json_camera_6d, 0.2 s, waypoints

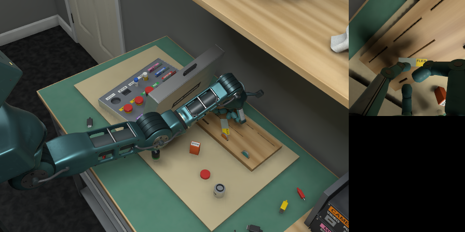R 197 1 1303, 1 61 80, -47 70 -53, 10, tips 0 0 152, 17 10 113, -17 10 112. Base. Camera 1900, 1 -67 -75
{"arm": {"position": [0.197, 0.001, 1.303], "rotation": [0.883, 0.369, -0.291, -0.470, 0.705, -0.531], "gripper": 0.010, "thumb": [0.000, 0.000, 0.152], "index": [0.017, 0.010, 0.113], "middle": [-0.017, 0.010, 0.112]}, "base": [0.000, 0.000, 0.000]}

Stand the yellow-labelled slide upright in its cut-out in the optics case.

{"arm": {"position": [0.193, 0.004, 1.297], "rotation": [0.883, 0.356, -0.307, -0.470, 0.651, -0.596], "gripper": 0.010, "thumb": [0.000, 0.002, 0.152], "index": [0.017, 0.010, 0.113], "middle": [-0.017, 0.010, 0.112]}, "base": [0.000, 0.000, 0.000]}
